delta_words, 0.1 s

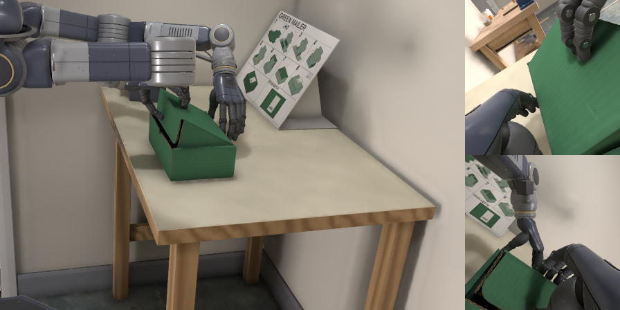R -103 467 1327, 50 85 17, 80 -53 26, 46, tips 15 16 124, 21 77 125, 4 78 125, -12 75 121, -27 76 109. L 10 536 1396, -12 99 -8, -37 3 93, 96, tips 15 10 124, 21 -104 125, 4 -105 125, -13 -105 122, -28 -103 103. Base. Camera 1389, 4 40 92, 100 -9 0

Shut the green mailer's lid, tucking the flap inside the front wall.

R left 6 down 14 near 1 tipnear 2 tipleft 4 close 16t500505500i500498500m500498500r500500500l500499500 L right 0 tipaway 0t501500500i501500500m500500500r500500500l500500500 B500500500
